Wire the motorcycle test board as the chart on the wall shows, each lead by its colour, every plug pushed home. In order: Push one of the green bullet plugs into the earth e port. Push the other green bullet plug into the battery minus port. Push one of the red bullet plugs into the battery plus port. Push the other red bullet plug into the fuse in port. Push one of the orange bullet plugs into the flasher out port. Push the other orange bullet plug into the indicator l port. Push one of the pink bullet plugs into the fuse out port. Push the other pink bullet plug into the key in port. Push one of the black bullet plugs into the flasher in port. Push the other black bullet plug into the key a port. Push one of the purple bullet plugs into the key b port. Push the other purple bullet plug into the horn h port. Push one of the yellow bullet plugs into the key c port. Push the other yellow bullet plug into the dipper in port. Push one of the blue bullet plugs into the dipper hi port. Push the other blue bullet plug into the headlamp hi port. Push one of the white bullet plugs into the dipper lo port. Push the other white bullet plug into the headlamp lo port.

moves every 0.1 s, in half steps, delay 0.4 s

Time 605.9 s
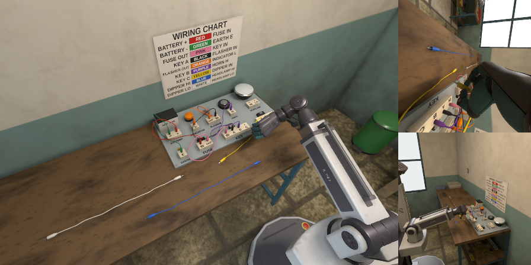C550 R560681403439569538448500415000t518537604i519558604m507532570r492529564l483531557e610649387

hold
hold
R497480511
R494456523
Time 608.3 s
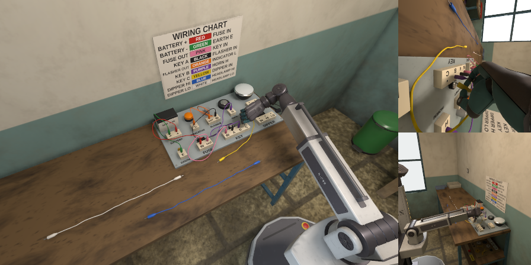C550 R552690437439570538447500415000t518537604i519558604m507532570r492529564l483531556e602657420

R497510503507500524500
R497512503509500528500
R497512503510502527500
R499512501506502517500
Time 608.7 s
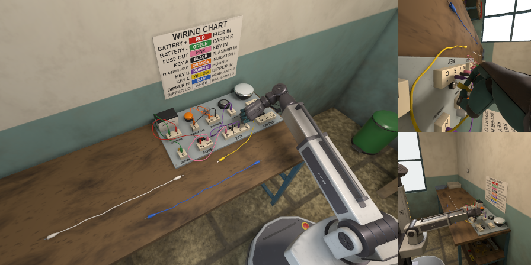C550 R552690437439569538447500415000t518537604i519558604m507532570r492529564l483531556e602657420

R500510500
R500506503
hold
hold
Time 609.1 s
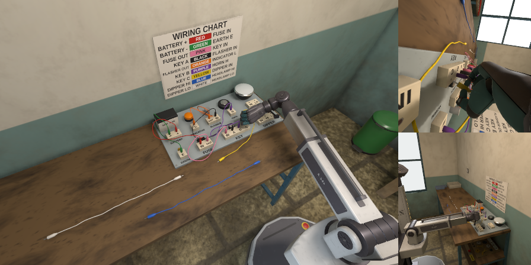C550 R551692437428555542447495415000t518537604i519558604m507532570r492529564l483531556e607666418

hold
hold
R506500500507500496500t500504498m500500501
R508498500513500493500t500503498i501496497m500500502r499500500l501500502
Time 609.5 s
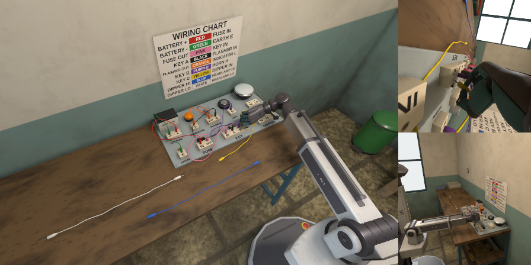C550 R551693437427553542447495415000t518537604i519558604m507532570r492529564l483531556e607668417

Ri500496498m500501504r499500501l501500503
R503502500t499503498m500501504r499500502l500500504
R503504500501500499500m500501504r500500502l500500504
R503506500501500501500t500502499i501496498m500500503r500500502l501500504
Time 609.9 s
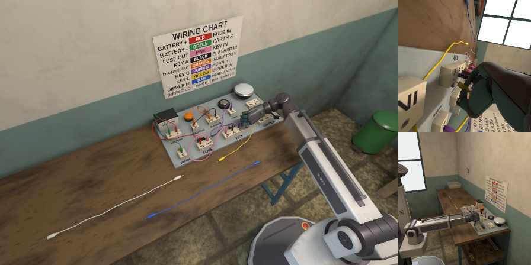C550 R552692437428553544447499415000t518537604i519558604m507532570r492529564l483531556e607667417

R506504500506500511500
R507502499513500521500m500500502
R508500497514500525500l500501502
R507500496513500524500
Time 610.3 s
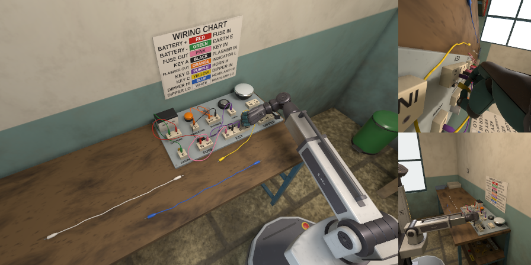C550 R552693437429553546447502415000t518537604i519558604m507533574r492529567l483531559e607666415

R507500496510498516500t500504498
R507500499i501495497m500500499r500500498l501500500
R507500499m500500498r500500497l501500499
R507500499499500501500t501505498i501494497m500500497r500500496l501500498
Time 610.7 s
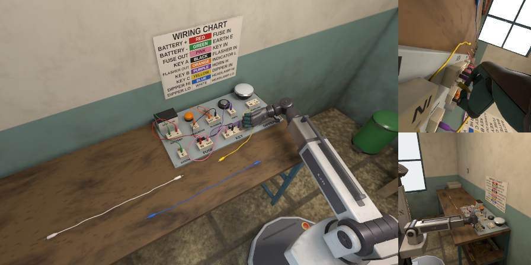C550 R553692437423540549447501415000t518536604i519558604m507533577r492529569l483531561e611671413

R504500499t500503498i500496498
Rt501504498
Rt501503498i501497498m500500501r499500500l501500501
Rm500500502r499500501l501500503
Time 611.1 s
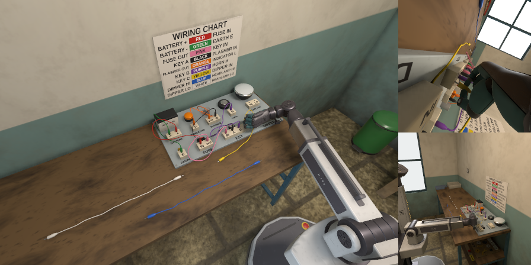C550 R555692436420533550447501415000t517536604i519558604m507533575r492529568l483531561e614674411

Rm500500503r500500502
Rl501500503
hold
hold
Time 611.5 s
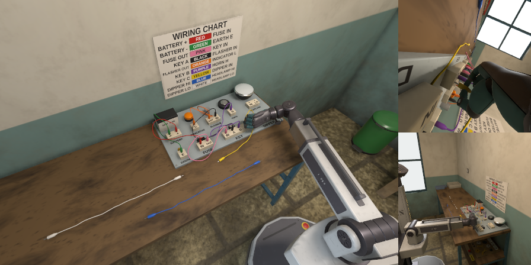C550 R555692435420532550447500415000t518536604i519558604m507533574r492529567l483531560e614674411

Rt500502499m500501501r499500500
hold
hold
hold
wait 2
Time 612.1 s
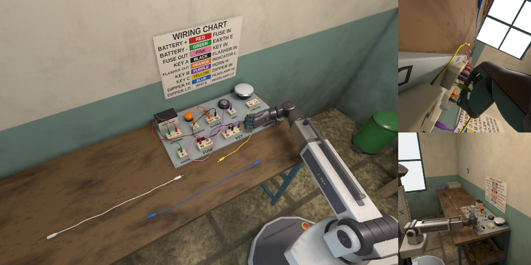C550 R555692435420532550447500415000t518536604i520558604m507533577r492529570l483531562e614674411

hold
hold
hold
hold
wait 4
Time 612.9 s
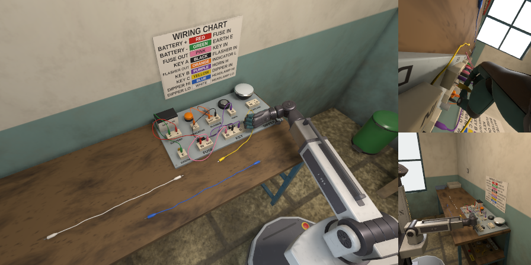C550 R555692435420532550447500415000t518536604i520558604m507534578r492529570l483531562e614674411

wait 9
R500502500503500500500t501504498i500496498
R501502499504500499500t501506497i500494497m500499498r500500497l501500499
R500500500503500500500m500499496r500500496l501500497
R501500501m500499496
Rm500499496r500500496l501500497
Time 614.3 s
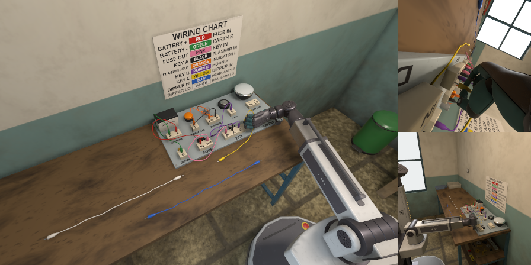C550 R555692435420532550447500415000t518536604i520558604m507534578r492529570l483531562e614674411

Rm500500496r500500496
R500502503
hold
R499504501
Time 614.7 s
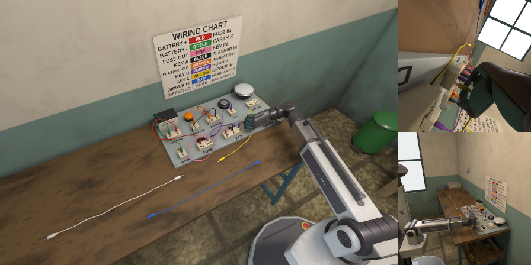C550 R555692435420532550447502415000t518536604i519558604m507533574r492529568l483531560e614674410

R500504500
R501504501t501507496i501494497r500500498l501500500
R500506503t501508495i501493496
R500508503t502509495i502492495
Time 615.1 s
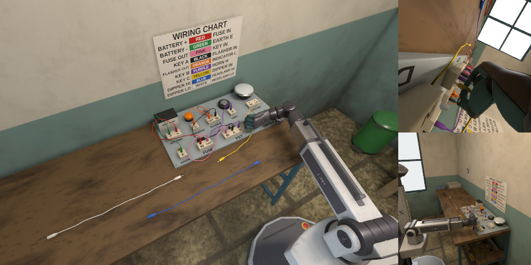C550 R555692435420531550447502415000t518537604i519558604m507533571r492529565l483531558e614674410

R500508503t502510495i502490495
R501506501t502511494i502489494
Rt502512494i502488493
Rt502512493m500500499
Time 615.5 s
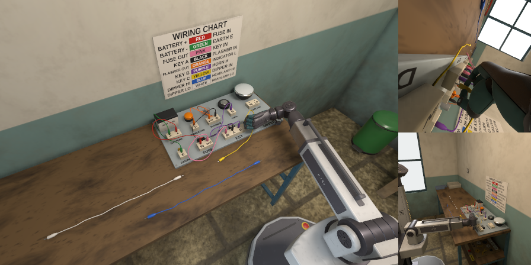C550 R555693435420531551447502415000t518537603i519558604m507533571r492529564l483530557e614675410

hold
hold
hold
hold
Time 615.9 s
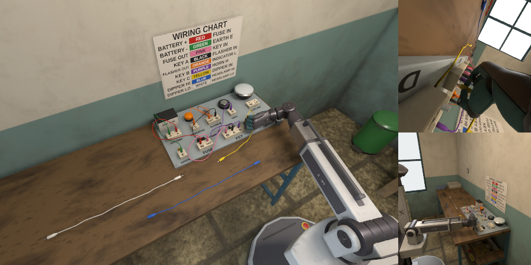C550 R555693435420531551447502415000t518537603i519558604m507533571r493529564l483530557e614676410

hold
hold
hold
hold
hold
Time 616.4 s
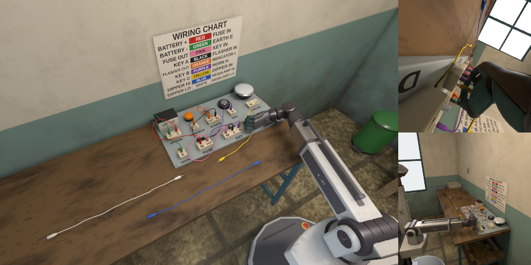C550 R555694435420532550447502415000t518537603i519558604m507533570r493529564l483530557e614676410

hold
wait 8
R500502503497500500500
hold
R501502501
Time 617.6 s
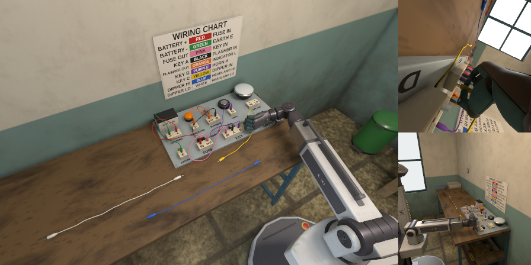C550 R555694435420531550447502415000t518538603i519558604m507533570r493529564l483530557e614676410

R501502501
R501502504
R499504504t502511495i502488492
R497504503
R499504501
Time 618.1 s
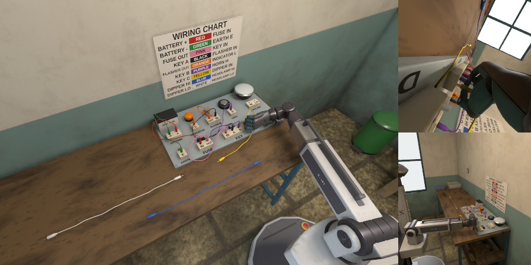C550 R555694435420532550447501415000t518538603i519558604m507533570r493529564l483530557e614676410

R500504500
R503504500
R504504501
R501504504
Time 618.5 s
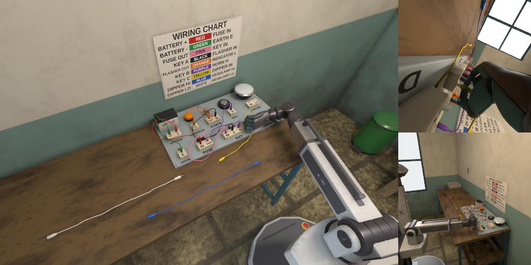C550 R555694435420532550447501415000t518537604i520558604m507533570r493529564l483530557e614676410

hold
R499506504
hold
hold
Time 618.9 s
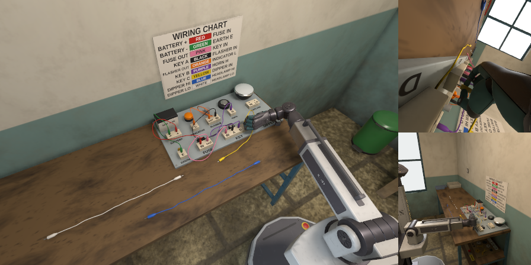C550 R555694435420532550447501415000t518537604i520557604m507533570r493529564l483530557e614676410

hold
hold
hold
hold
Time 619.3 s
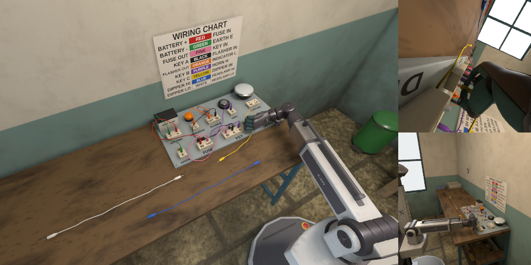C550 R555694435420532550447501415000t518537604i520557604m507533570r493529564l483530557e614676410

hold
hold
Rt503512493
hold
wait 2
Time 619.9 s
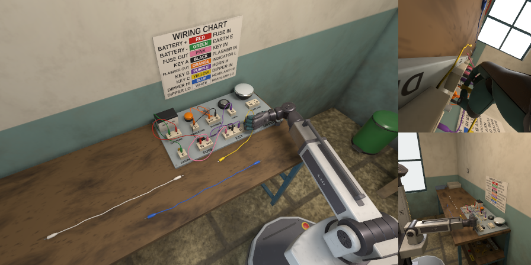C550 R555694435420532550447501415000t518537604i520557604m507533570r493529564l483530557e614676410

hold
hold
hold
hold
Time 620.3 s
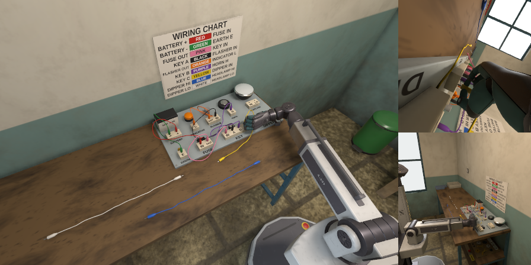C550 R555694435420532550447501415000t519537604i520557604m507533570r493529564l483530557e614676410

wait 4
R500504500503500500500
R503502500
hold
hold
R499504504
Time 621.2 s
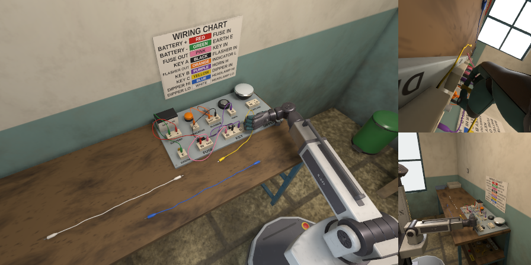C550 R555694435420532550447501415000t519537604i520557604m507533570r493529564l483530557e614676410

hold
R497504503
R499504501
R500506500
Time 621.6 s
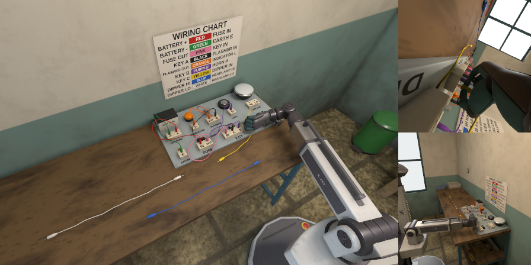C550 R555694435420532551447502415000t519537604i520557604m507533570r493529564l483530557e614676410

R503506500
hold
R501504504
Rt501511494i501491494
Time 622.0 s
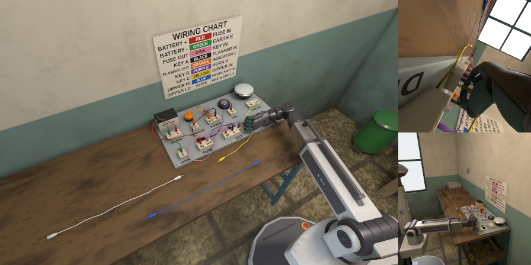C550 R555694435420532551447502415000t519537604i520557603m507533570r493529564l483530557e614676410

R500502503t501509495i501492495l500501500
Rt501511494i501491495
Rt501507496i501494497
Rt501508495i501493496l501500500
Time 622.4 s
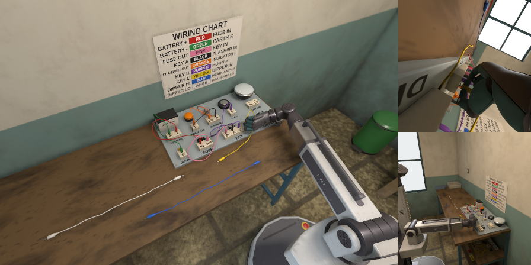C550 R555695435420532551447502415000t519537604i520557603m507533570r493529564l483530557e614677410

Rt501506497i501495497
hold
Rt501505497
hold
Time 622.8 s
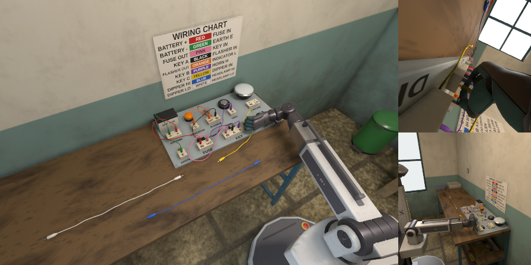C550 R555695435420532551447502415000t519537604i519558604m507533570r492529564l483531557e614677410

Rt500504498i500496498
Rt500501499i500499499
Rt500499500i500501500
hold
Rt500499500
Rt500499500i500501500
Rt500496501i499503501
Rt500495501i499504501
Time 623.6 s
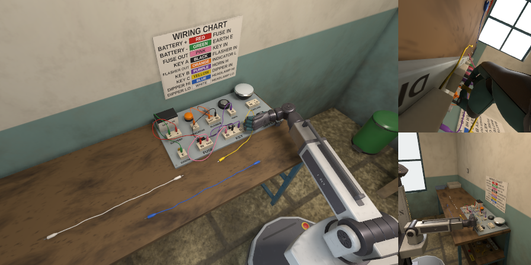C550 R555695435420532551447502415000t519536604i519559604m507533570r493529564l483531556e614677410

Rt500497500m500500502r500500502l500500502
Rt500500499i500501500m500500506r500499505l500500506
R500500500499500499500t499501499m499501511r499501509l500500509
R499492501491500489500m499500508l500500505
R497482503484502479500t499501500m499503509l500500506
R499476504482502476500m500503506r500501503l500500505
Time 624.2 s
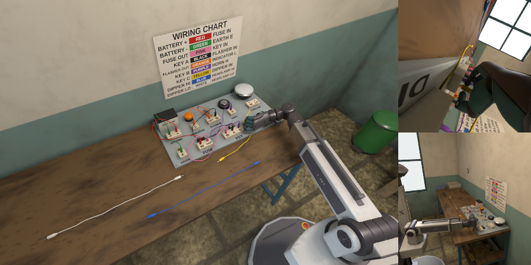C550 R555695435420532551447502415002t519531605i518563605m507533570r493529564l483531557e614677410

R499476504482500476500m500503505r500501503
R500486503487500484500m500501503r500501503
Rr499501503l500501502
R500500500
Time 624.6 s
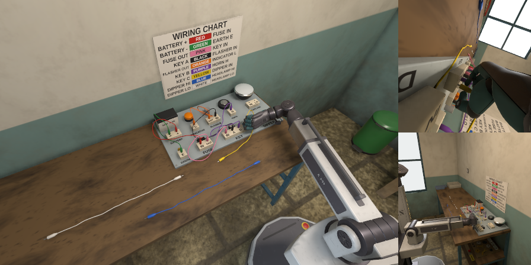C550 R555694435423541549447502415001t518532604i518563605m506533581r492530573l482531564e613672411

Rt500501500i500498500l500502502
Rt500505500i501495499
hold
Ri501495499
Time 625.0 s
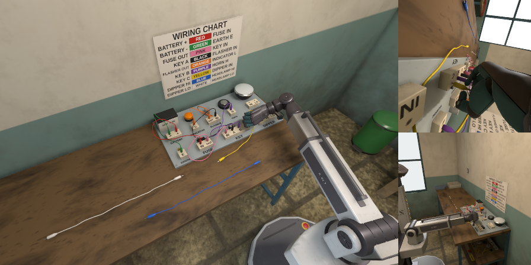C550 R555691435428553545447500415002t518533604i518563605m506536586r492531576l482531568e610665414

Ri501495499
Rt500498499i500498499
Rt500502497i500496497m500500498r500499497l501500499
Rt501506496i501494496m500498496r501499496l501499496
Rt501508497i502493496m500498496l502499496
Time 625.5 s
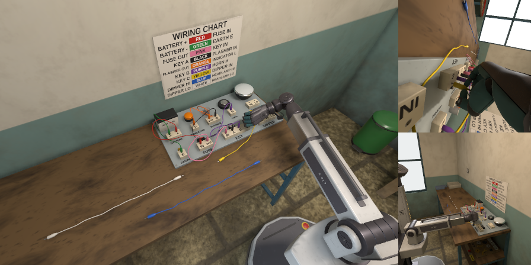C550 R555691435428553545447500415000t518537604i519559604m506536586r491532579l482532570e610665414

Rt501507497m500498496r500499496l502499496
Ri501493496m500498496r500499496l502500496
Rt501507496i500492495m500499496r500499496l501499496
Rt501508496m500499496r500499496l501499496
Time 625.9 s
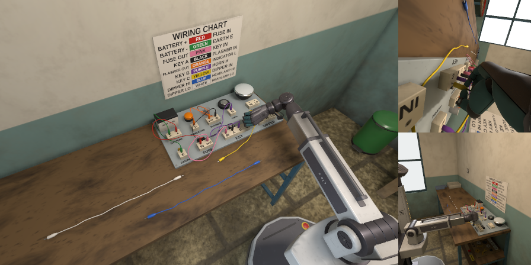C550 R555691435428553545447500415000t518537603i519556603m506535585r491531577l482532568e610665414

Rt501509495i502491495m500499496r500499496l500499496
Rm500499496r500499496
R499502501i501490494m500499496r500499496l500500498
Rt501510494i496491494m500500496r500499496l500501498
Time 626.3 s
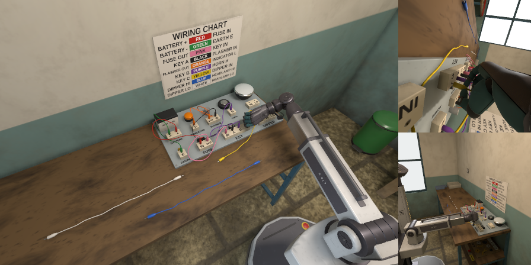C550 R555691435428553545447500415000t518538603i520556603m506533580r492530572l484531563e610665414

Rr500500496
hold
Rm500501497r500500497
hold
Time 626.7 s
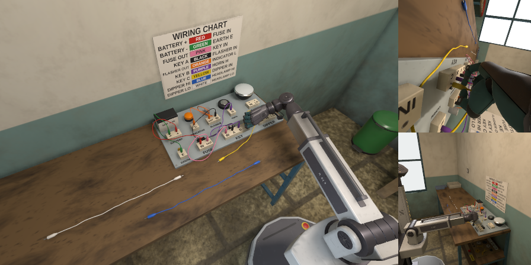C550 R555691435428553545447500415000t518538604i526555603m507532575r492529569l483530559e610665414

Rt503516489i502485489m501500500r500501498l501500502
Rt504524482i504479482m500500502
Rt505525480i505478480m500500501l501500501
Rm500500499
R500504503t505526480
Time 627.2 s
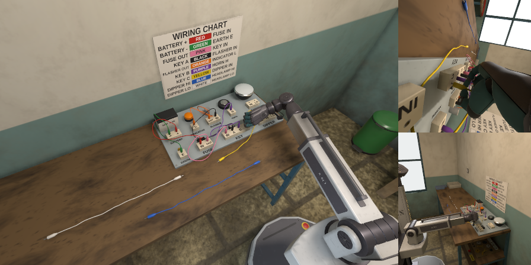C550 R555691435428553545447500415000t517538604i521555603m507533570r492528565l483531557e610665414

R500508503t505526479
R499512504
R499514504
R497516506
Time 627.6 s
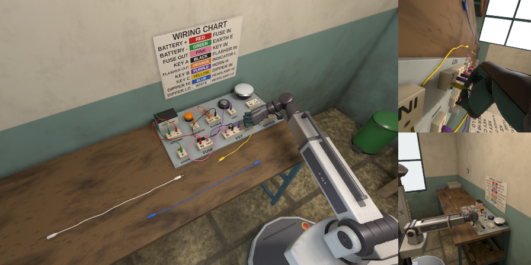C550 R555691435428553545447500415000t517538604i520554602m507533571r492529565l484531557e610665414

R497520506
R497522506
R499522507
R499520507
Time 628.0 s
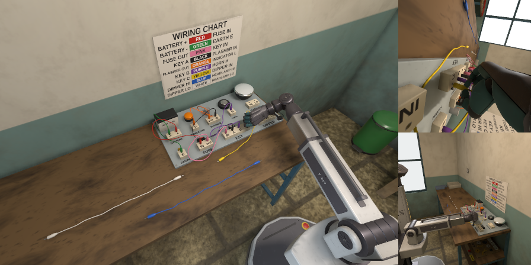C550 R555692435428553545447500415000t515539604i520554601m507532570r492529565l484531557e610666414

R497524508
R497524508
R496524507
R494524508
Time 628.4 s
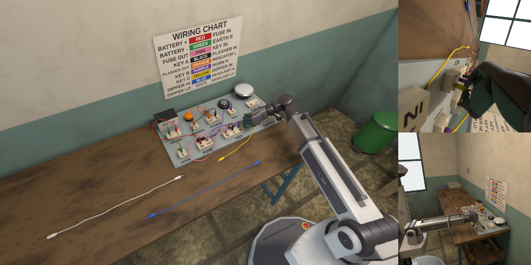C550 R555693435428553545447499415000t514539604i520553601m507532570r492529565l484531557e609667414

hold
R497524508i505480484
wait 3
R496514504t508522484i504482487m500500499r500500497l500500499
R499506501t507518488i503485491
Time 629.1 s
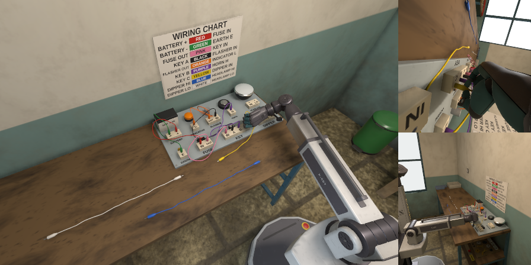C550 R555694435428554544447499415000t513539603i520554600m507532570r492529565l484531557e609668414

R499502501503498500500t506514491i502488494l500500499
R499502501501498499500t505509494i501492497
R497500503500500497500t505508496i501493498
R497498503499500496500t504506496i500494498l501500501
Rt503506496i499495498
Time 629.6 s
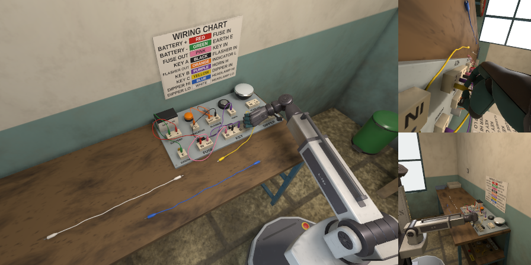C550 R555693435429554544447499415000t513539604i520554601m507532570r492529563l483531556e609667414

Rt503505496r499500500l501500502
Rt502505497i500496499m500500502l500500503
Rt502504497i500497499m500500503r499501501
Rr500501501
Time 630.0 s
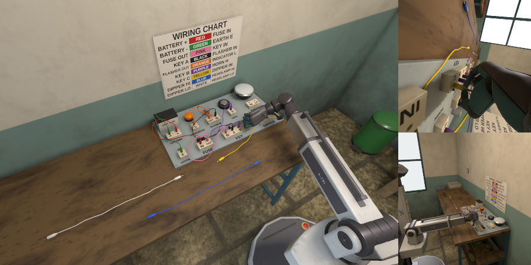C550 R555693435430556544447500415000t516538605i520554602m507532569r493529563l483531555e609666414

Rt502502498i500499500m500500504r500500503l501499504
R499502501t501497500i499505502m499502507r500500503l501499507
Rt501494499i499509502m499504512r499501509l499501511
Rt501494499i499509502m499503511r499502506
Rt501495500r499502505l500502507
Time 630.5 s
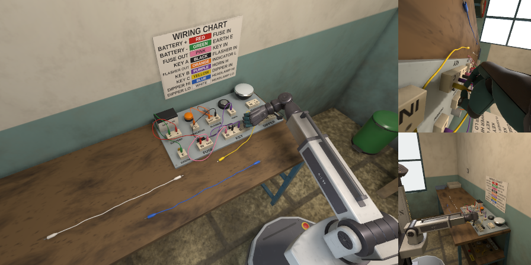C550 R555693435430556544447501415000t516537605i520555602m507532572r492529565l483531558e609665414

Rt500499500m500501504r500501503l501501502
Rm500501503l501501502
R503498500r500500502l500501502
R511494494499500499500m500501502r500500501
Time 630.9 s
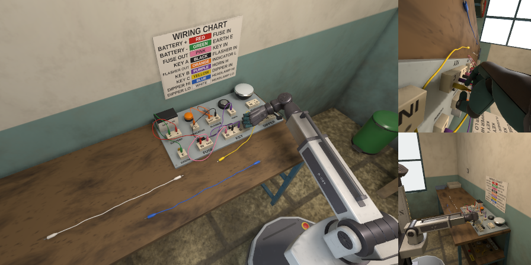C550 R554693435430556544447501415002t517532604i519563604m506535583r491530574l482531567e609665414

R523484489497500497500m500501502
R531460483494500494500m500501500
R534438480494500492500m500500499
R525428486494500489500
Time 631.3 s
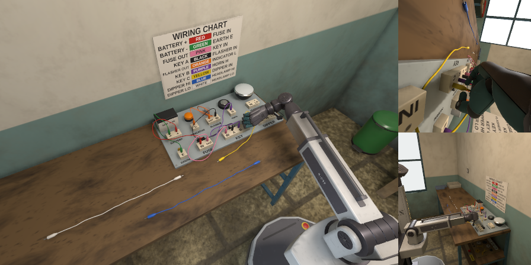C550 R555692434430556544447500415004t517531604i518565605m506536587r491531578l482532570e609665414

R514434494493500490500
R506460500
R501486501
hold
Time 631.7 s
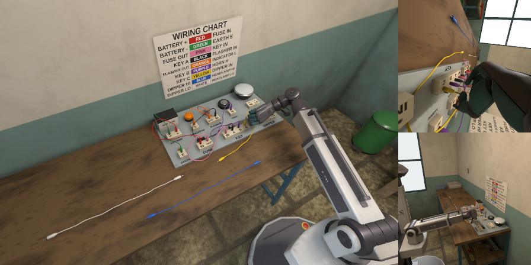C550 R561683430433561542447500415005t517531604i518565605m506537587r491531578l481532570e613657411

hold
R501490501
R499478499
R489468489
R476462476
